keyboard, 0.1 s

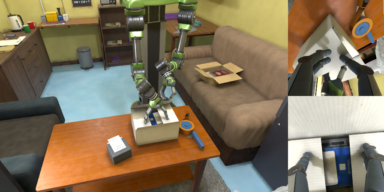R 66 793 863, 3 95 -31, -98 -3 -20, 126, tips 0 -75 145, 12 74 147, -12 73 147. L 149 735 1013, -11 88 -45, 82 -18 -55, 20, tips 0 17 145, 12 -20 147, -12 -20 146. Base. Camera 956, -1 58 82, 100 2 0

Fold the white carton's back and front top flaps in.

R> d2 r20 s8 x1 L> d1 f10 s6 z6 thumb 0 2 1
